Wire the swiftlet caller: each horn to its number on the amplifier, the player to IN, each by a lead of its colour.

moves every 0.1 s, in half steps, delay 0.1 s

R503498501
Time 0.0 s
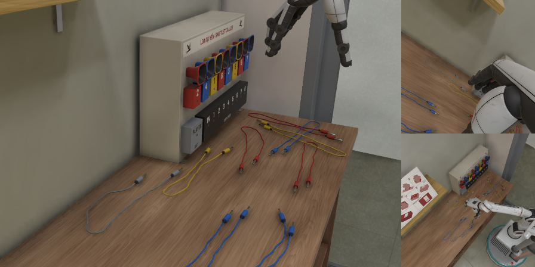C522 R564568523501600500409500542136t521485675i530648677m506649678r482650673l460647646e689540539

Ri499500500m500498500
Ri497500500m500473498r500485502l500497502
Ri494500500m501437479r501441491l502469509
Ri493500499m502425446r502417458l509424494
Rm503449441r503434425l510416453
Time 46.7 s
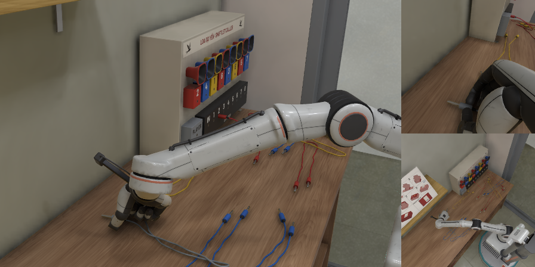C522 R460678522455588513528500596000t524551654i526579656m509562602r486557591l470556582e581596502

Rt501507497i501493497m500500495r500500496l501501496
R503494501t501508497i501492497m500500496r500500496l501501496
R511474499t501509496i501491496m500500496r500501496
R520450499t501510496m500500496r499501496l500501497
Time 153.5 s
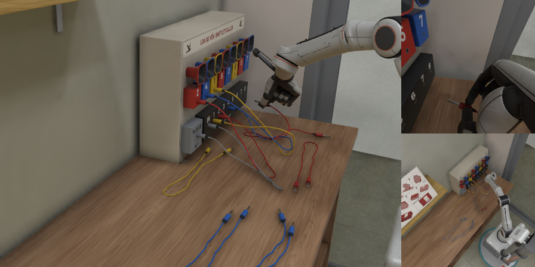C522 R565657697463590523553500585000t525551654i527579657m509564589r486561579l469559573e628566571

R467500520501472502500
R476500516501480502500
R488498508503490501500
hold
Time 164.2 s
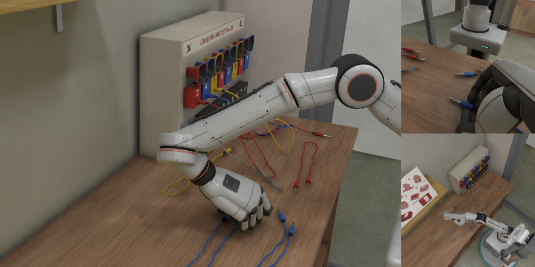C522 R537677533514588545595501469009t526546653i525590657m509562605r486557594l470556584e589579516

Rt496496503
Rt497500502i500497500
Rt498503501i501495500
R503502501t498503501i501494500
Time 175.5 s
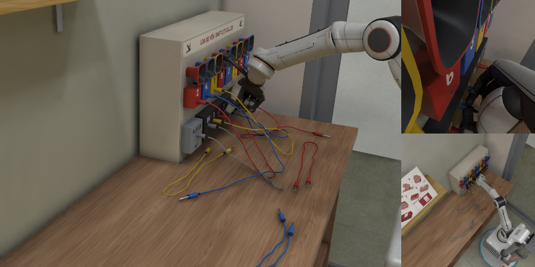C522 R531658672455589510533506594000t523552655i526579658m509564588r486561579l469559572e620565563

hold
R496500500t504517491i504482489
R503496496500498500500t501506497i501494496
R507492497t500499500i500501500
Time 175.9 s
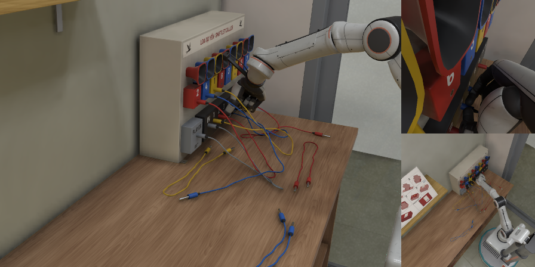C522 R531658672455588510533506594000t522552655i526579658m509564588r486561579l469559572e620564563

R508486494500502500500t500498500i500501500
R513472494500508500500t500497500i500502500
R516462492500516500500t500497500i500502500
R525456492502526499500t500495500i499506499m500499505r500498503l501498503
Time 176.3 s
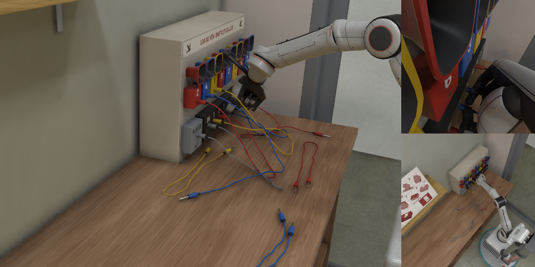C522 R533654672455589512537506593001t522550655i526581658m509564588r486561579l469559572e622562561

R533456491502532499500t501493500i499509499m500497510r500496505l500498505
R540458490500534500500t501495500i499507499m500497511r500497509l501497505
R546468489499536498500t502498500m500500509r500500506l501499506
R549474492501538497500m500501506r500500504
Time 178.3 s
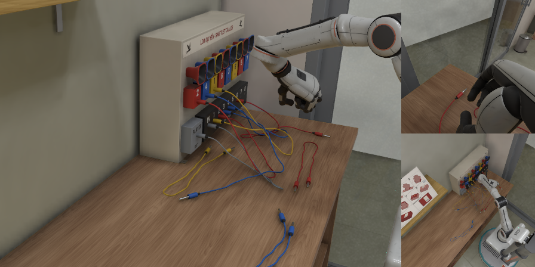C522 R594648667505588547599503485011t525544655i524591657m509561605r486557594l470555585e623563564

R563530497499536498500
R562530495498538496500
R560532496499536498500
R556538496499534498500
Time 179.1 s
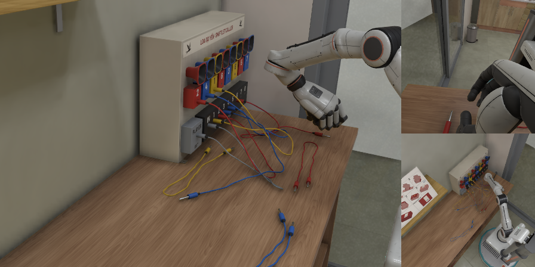C522 R618663666529588537579500438011t525544655i524591657m509561605r486557594l470555585e624575578

hold
hold
R501498497
R502500499501500502500
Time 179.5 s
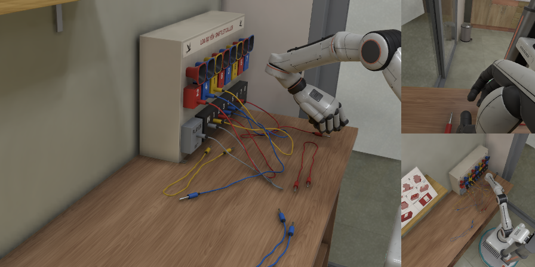C522 R619665666530588537577500436011t525544655i524591657m509561605r486557594l470555585e624575578

R497508508506500508500
R493518514515500517500
R490528520521500525500
R488528521523500529500
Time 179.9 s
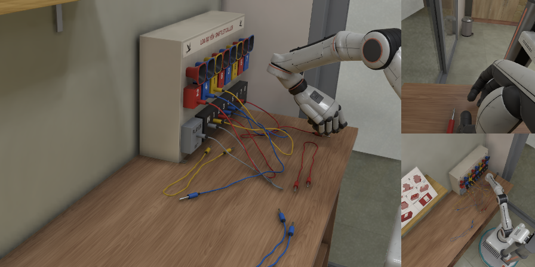C522 R618668669523587543576511437011t525544655i524591657m509561605r486557594l470555585e626572577

R488526521519500526500
R491520518517500523500
R499514512
R509506509503498505500
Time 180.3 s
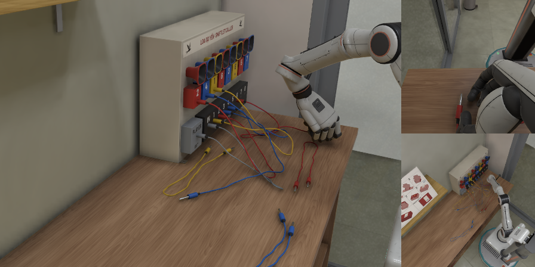C522 R615674674509583555572533439011t525544655i524591657m509561605r486557594l470555585e629569575

R518502518
R525500530
R523498538
R518498542
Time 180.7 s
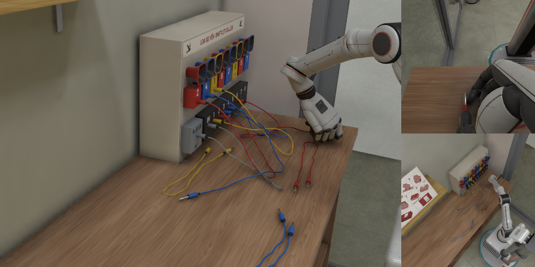C522 R618675679507583555572534440011t525544655i524591657m509561605r486557594l470555585e631571579

R512498543
R506498546
R498498543
R493498541
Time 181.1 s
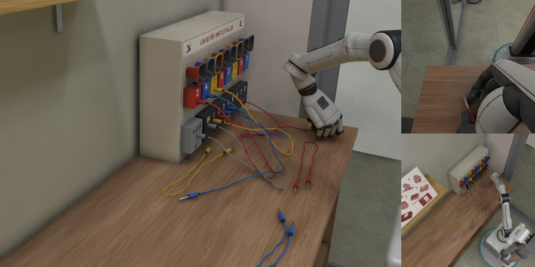C522 R620675690507584554572533439011t525544655i524591657m509561605r486557594l470555585e630579585

R490498531
R492494520
R495476507
R494460496499498498500
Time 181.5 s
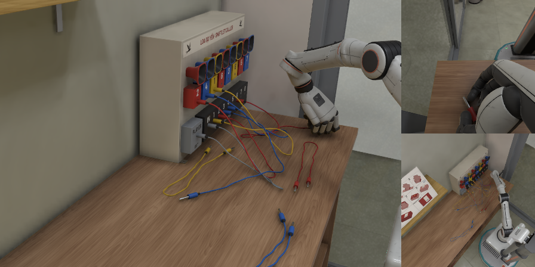C522 R618674696507584554572533439011t525544655i524591657m509561605r486557594l470555585e629584588

R483460484492498488500
R472474474483498479500
R463488469481500474500
R465490468480500472500
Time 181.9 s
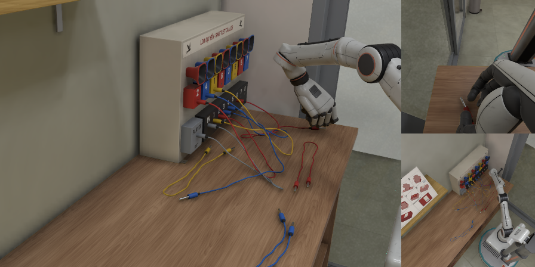C522 R614667692515587547576520438011t525544655i524591657m509561605r486557594l470555585e623592590

R468494471482500476500
R475496474486500480500
R485500483
hold
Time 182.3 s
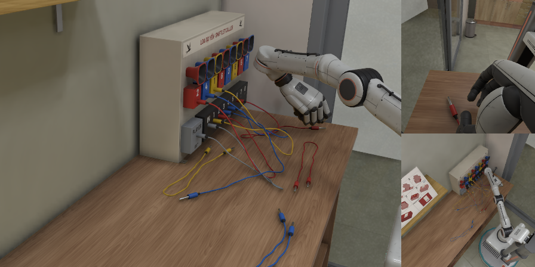C522 R608666686529589537578501438011t525544655i524591657m509561605r486557594l470555585e616609592

hold
hold
hold
hold
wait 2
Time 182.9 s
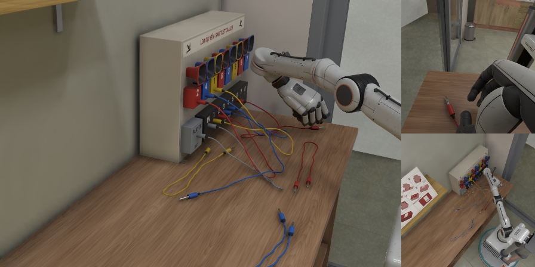C522 R608666686529588537578500437011t525544655i524591657m509561605r486557594l470555585e616609592

hold
R514508511502502504500t500498500i500501500
R527518525505504506500
R535530532506506508500
R533534531507506510500i500500499
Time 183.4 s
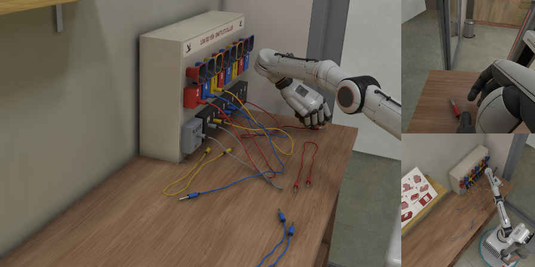C522 R613670690527588538576505435013t524542655i524592657m509562605r486557594l470555585e619612595

R521536521
R508530507504500503500
R500518500
hold
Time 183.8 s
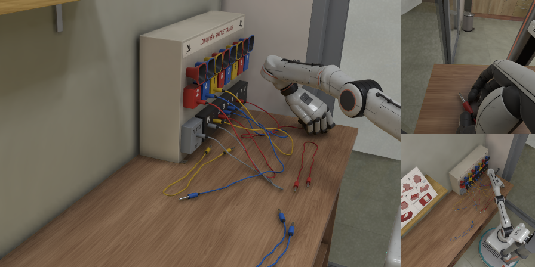C522 R615677694525588540575508434014t525541655i525591656m509562605r486557594l470555585e621613596

hold
Rt500503500i500498501
Rt500505500i500496501
Rt500505500i501495500
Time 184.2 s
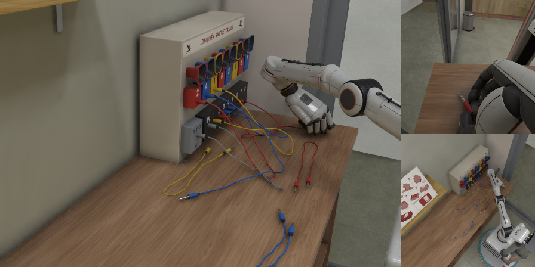C522 R615677694525588540575508434010t525544655i525590657m509562605r486557594l470555585e621613596

Ri501494500
Rt500502500i501494500
Rt499502500i500495500
Rt500499499i500499499
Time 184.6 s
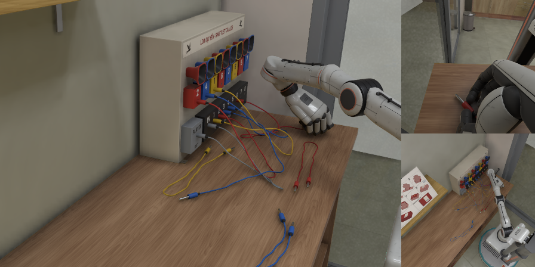C522 R615677694525588540575508434003t524548655i526583657m509562605r486557594l470555585e621613596

Rt500500498i500498498m500500498r500500499l500500499
Rt500501498m500499495r500500496l501500496
Rt500503499i500496499
R501498497t500503500m500500495r500500496l501501496
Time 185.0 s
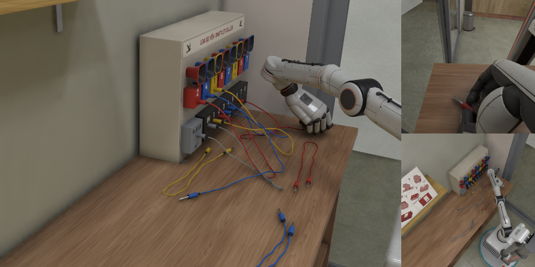C522 R615677694525588540575508434001t524548653i526581656m509561601r486557590l470555581e621613596

Rm500500495r500500496l501501496
Rt500502500i500498500m500500496r500500496
Rt500503500m500500496r500501496l500501497
Rt500502500m500501498r500501498
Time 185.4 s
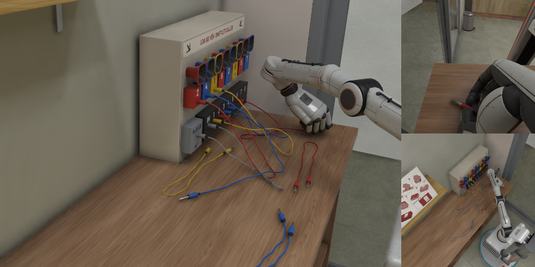C522 R615677694525588540575508434000t525550654i526579656m509561595r486557585l470557577e621613596

Rt500501500i500500499m500500501r500500501l500500501
Rt500499500i500501500r500499502
Rt500498500i500502500
Rt500497500i500502500m500500501
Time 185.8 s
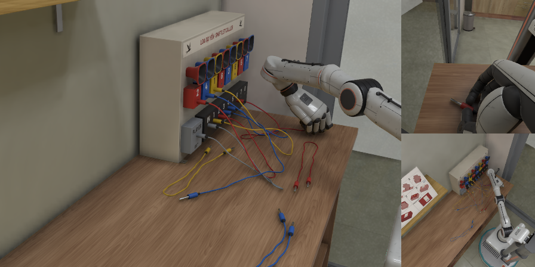C522 R615677694525588540575508434000t525549654i526580656m509561596r487556587l470557578e621613596

Rt500497500i500502500
hold
hold
hold
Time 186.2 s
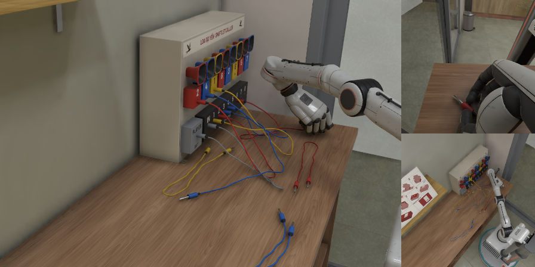C522 R615677694525588540575508434004t525546654i526582656m510561597r487556587l470557578e621613596

R497500495497496495500
R494500492493492490500
R494502492
R498500496499498498500
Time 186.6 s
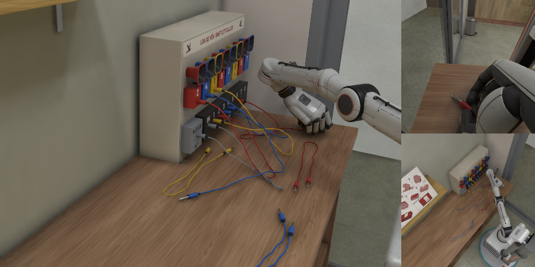C522 R614678693527588538578503437004t525546654i526582656m510561597r487556587l470557578e619618596

hold
hold
hold
R503496496t500505501i500498501m499501509r499501507l500499507
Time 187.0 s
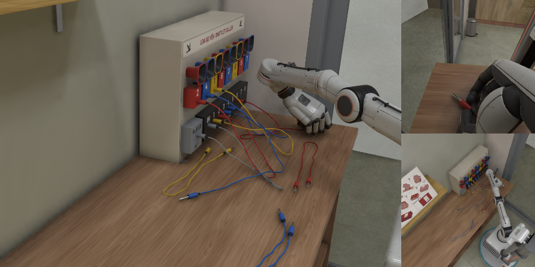C522 R614678693527588538578503437004t525546654i526582656m510561597r487556587l470557578e619618596

Rt500507501i500496501
Rt500501500i499500500
R501498497499498498500t500502498i500497497m500501500r500501500l501500500
Rt500505497i501493496m500500495r500500496l501500496
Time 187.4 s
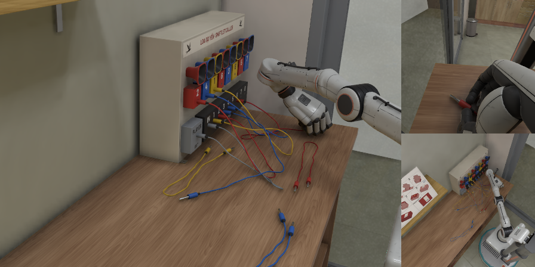C522 R614678693528588538578502438001t525549655i526582656m509562605r486557593l470556584e619617596

Rt501508497i502492496
Rt501507497i501494497m500500495r500500496l501501496
Rt501508497i501493497m500500496r500500496l501501496
Rm500500496r500501496
